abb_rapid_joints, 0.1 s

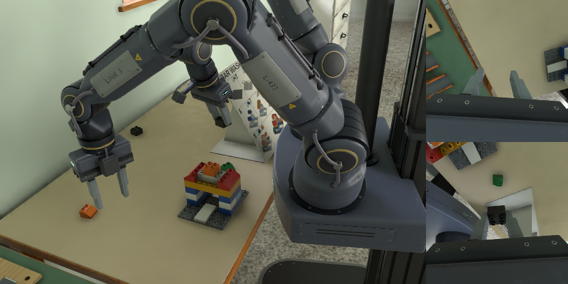R joints -27 34 13 109 -28 75 3, 321 -66 185, -20 -29 -94, 82 -57 0, 30. L joints 4 32 1 91 -25 58 -30, 502 260 160, 0 0 -100, -66 -75 0, 48. Torso joints 474. Base. Camera 141 846 639, 20 -85 -49, -98 -18 -7
T_ROB_R: MoveAbsJ [-26.7,34.2,12.8,108.7,-27.6,74.9,2.7], vmax, fine, tool0;
T_ROB_R: g_MoveTo 30.4;
T_ROB_L: MoveAbsJ [3.5,32.3,1.3,91.3,-24.8,57.9,-30.4], vmax, fine, tool0;
T_ROB_L: g_MoveTo 48.4;
Set_torso [473.8];
Set_base [0.0,0.0,0.0];

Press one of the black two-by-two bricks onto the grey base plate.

T_ROB_R: MoveAbsJ [-33.9,41.2,15.7,103.5,-26.6,76.1,6.1], vmax, fine, tool0;
T_ROB_R: g_MoveTo 0.2;
Set_base [0.1,0.1,0.0];
